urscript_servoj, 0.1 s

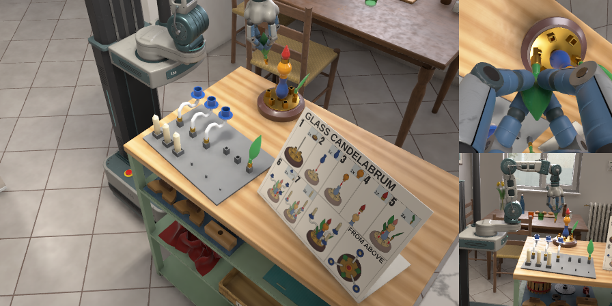R joints -12 0 -15 113 -10 75 34, 495 118 237, 11 7 -99, 97 -21 9, 11, tips 0 -15 157, 16 0 157, 0 15 158, -15 0 158. Torso joints 587. Base. Camera 1266 -898 1042, -47 51 -72, 74 67 0
servoj([-0.2148, 0.0067, -0.2644, 1.9764, -0.1703, 1.3079, 0.5876])
rq_move(238)
set_thumb([0.000, -0.015, 0.157])
set_index([0.016, 0.000, 0.157])
set_middle([0.000, 0.015, 0.158])
set_ring([-0.015, 0.000, 0.158])
set_torso([0.587])
set_base([0.000, 0.000, 0.0000])

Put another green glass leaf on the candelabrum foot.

servoj([-0.4048, -0.0776, -0.1898, 2.0178, 0.3557, 1.1684, 0.1743])
rq_move(255)
set_thumb([0.000, -0.010, 0.155])
set_index([0.010, 0.000, 0.154])
set_middle([-0.002, 0.005, 0.153])
set_ring([-0.005, 0.000, 0.153])
set_base([0.000, 0.000, -0.0003])
